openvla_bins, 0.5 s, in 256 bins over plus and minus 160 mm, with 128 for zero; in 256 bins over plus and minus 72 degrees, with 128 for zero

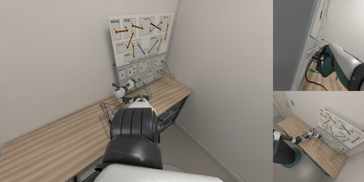R -48 -78 962, 28 -4 96, 59 -78 -20, 0, tips 15 38 105, 18 57 108, 7 45 63, -10 43 56, -22 42 51. Base. Head -84 43. Camera 750, 0 -73 -68

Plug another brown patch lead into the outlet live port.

131 130 126 128 129 129 31 126 102 142 123 154 141 128 127 136 128 126 136 129 126 134 128 128 128 128 128
